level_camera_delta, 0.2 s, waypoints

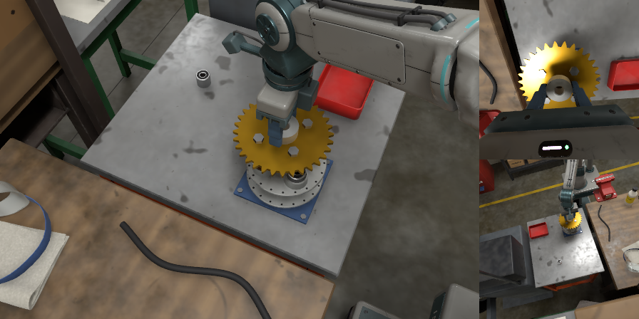R 51 576 419, 1 100 -1, 44 0 90, 50. Camera 702, -3 85 52, 100 4 0

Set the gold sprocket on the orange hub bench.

R461492512500500500490
